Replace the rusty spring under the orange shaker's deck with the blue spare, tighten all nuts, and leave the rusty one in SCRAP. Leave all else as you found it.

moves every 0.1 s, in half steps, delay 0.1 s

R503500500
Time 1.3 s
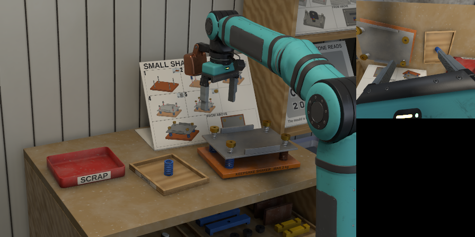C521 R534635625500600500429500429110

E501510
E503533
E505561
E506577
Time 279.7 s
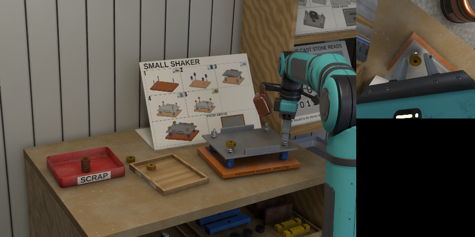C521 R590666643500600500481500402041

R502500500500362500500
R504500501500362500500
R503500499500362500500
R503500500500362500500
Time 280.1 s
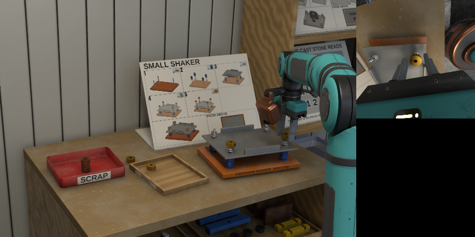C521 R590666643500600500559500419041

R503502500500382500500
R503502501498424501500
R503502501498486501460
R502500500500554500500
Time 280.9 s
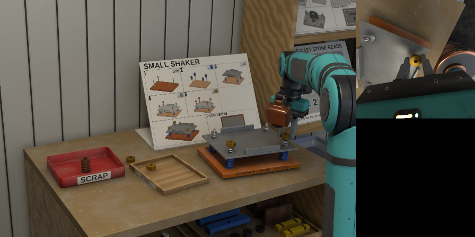C521 R590666643500600500578500437029

R503500500500638500500
R503500499500638500500
R502500501500638500500
R502500500500638500500
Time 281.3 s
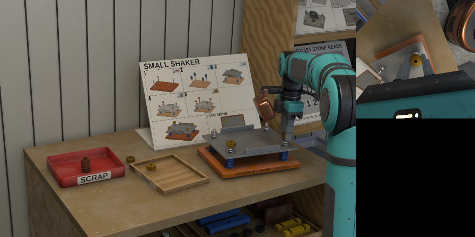C521 R590666643500600500507500400029

R502500500500638500500
R502500499500638500500
R503500501500638500500
R503500500500638500500
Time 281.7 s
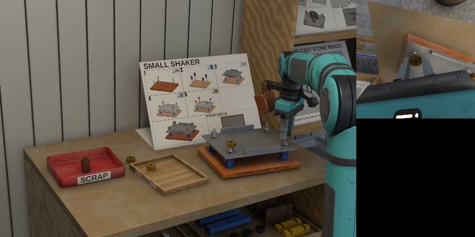C521 R590666643500600500432500426029

R503500500500638500500
R502500501500640500500
R502500500500640500500
R502500500500638500500
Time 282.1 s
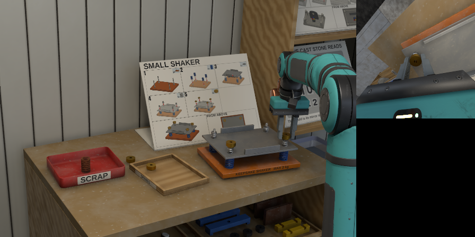C521 R590666643500600500400500499029

R502500500500638500500
R503500501500638500500
R503500501500638500500
R503500500500638500500
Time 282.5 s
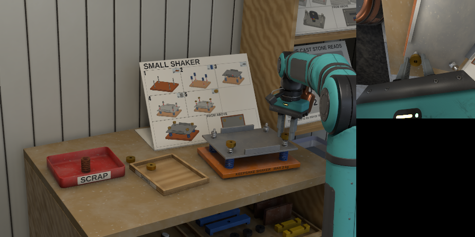C521 R590666643500600500431500572029

R503500499500638500500
R504500500500638500500
R504500501500638500500
R504500500500638500500
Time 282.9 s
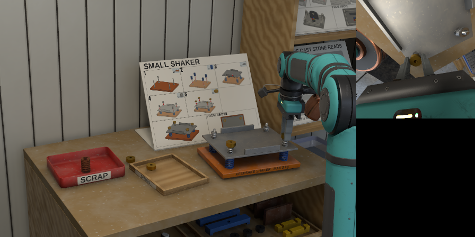C521 R590666643500600500505500600029

R504500499500640500500
R503500501500640500500
R503500500500636500500
R503500500500602500500
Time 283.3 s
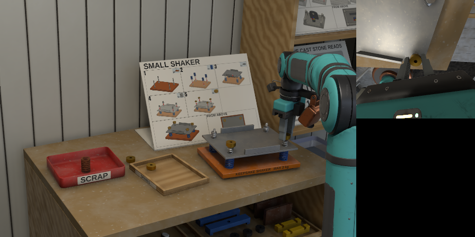C521 R590666643500600500576500565029

hold
R503500499500520500500
hold
hold
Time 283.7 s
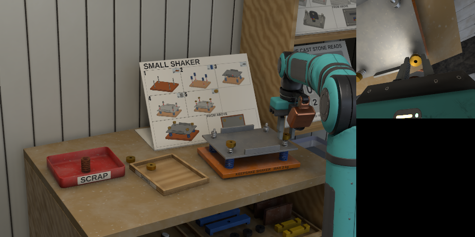C521 R590666643500600500597500525029

R502500499500454500512
R502500499500408500500
R504502501500372500500
R504502502500364500500
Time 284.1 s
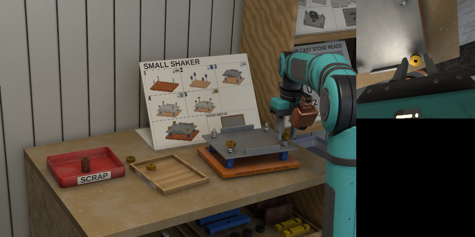C521 R590666643500600500590500544041

R504502501500362500500
R503500500500362500500
R502500499500362500500
R502502499500362500500
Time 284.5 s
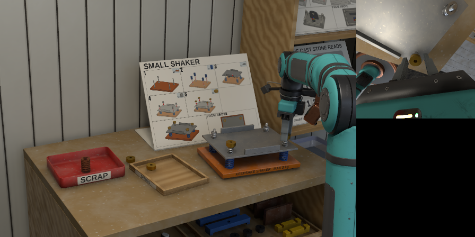C521 R590666643500600500530500595041

R502502500502362500500
R504502500502360500500
R504500501502362501500
R503500499500362500500
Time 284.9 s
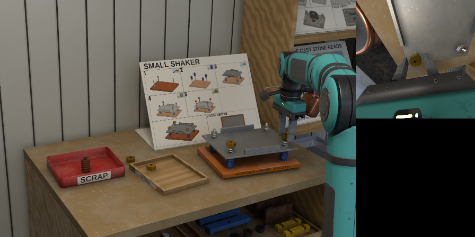C521 R590666643500600500451500587041

R503500500500362500500
R502500499500362500500
R503500501500362500500
R504502499500362500500
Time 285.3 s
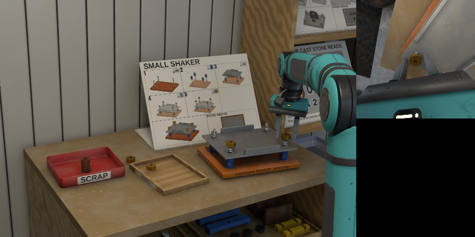C521 R590666643500600500403500524041

R504502500500362502500
R504502499500362502500
R502500501499362502500
R502500501500362500500
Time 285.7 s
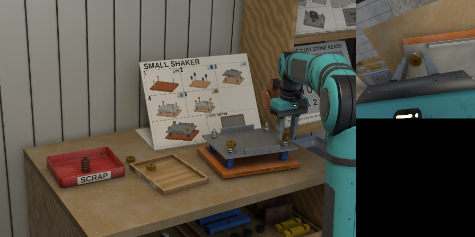C521 R590666643500600500416500446041

R503500500500362500500
R504500499500362500500
R504500500500360500500
R502502502500360500500
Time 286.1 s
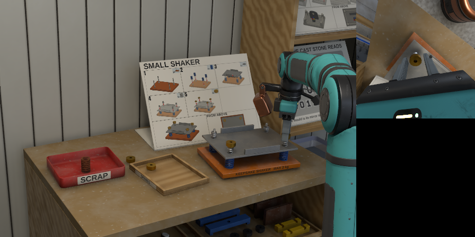C521 R590666643500600500481500402041

R502502500500362500500
R502502500500362500500
R503500499500362500500
R503500500500362500500
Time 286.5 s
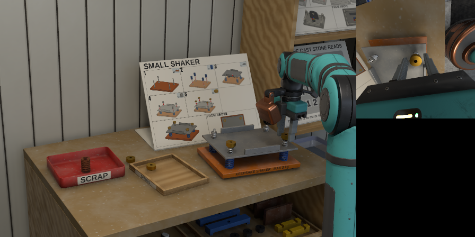C521 R590666643500600500559500419041

R503500500500382500500
R503500501500426500500
R503502501500488500460
R504502499498556500500
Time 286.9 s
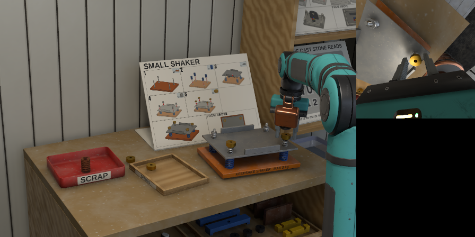C521 R590666643500600500597501477041

R504502499498604500500
R502502499498630501500
R502502499500638500500
R503502500500638500500
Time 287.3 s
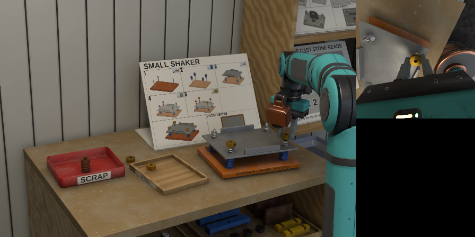C521 R590666643500600500577500437027

R503502500500638500500
R503502499500638500500
R502502501500638500500
R502502500500638500500
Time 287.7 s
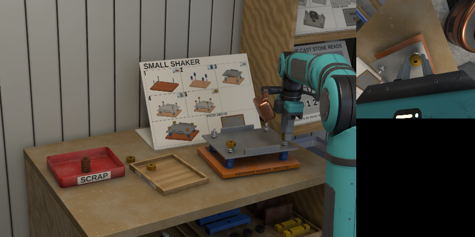C521 R590666643500600500507500400027

R502502500500638500500
R502502499500640500500
R503502501500640500500
R503502500500638500500
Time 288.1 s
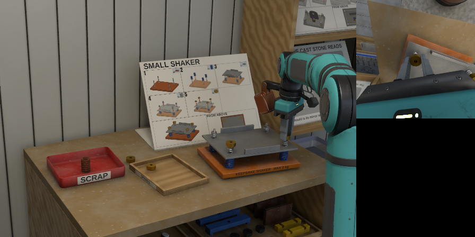C521 R590666643500600500432500426027

R503502500499638502500
R502502501499638502500
R502502500500638500500
R502502500500638500500
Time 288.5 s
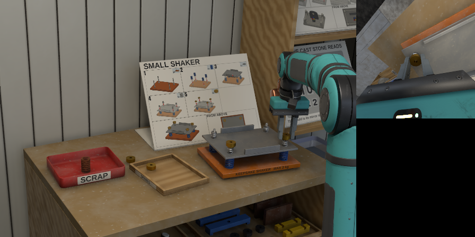C521 R590666643500600500400500499027

R502502500500638500500
R503502501500638500500
R503502501500638500500
R503502500500638500500
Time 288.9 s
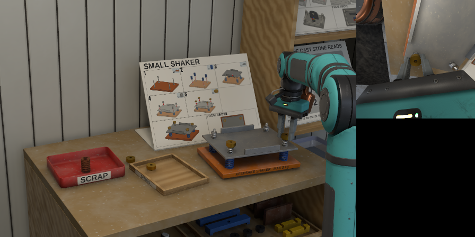C521 R590666643500600500430500572027

R503502499500640500500
R504502500500640500500
R504502501500640500500
R504502500500638500500
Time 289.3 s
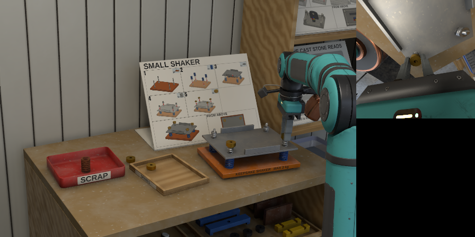C521 R590667643500600500505500600027

R504502499500638500500
R503502501500638500500
R503502500500636500500
R503502500500602500500
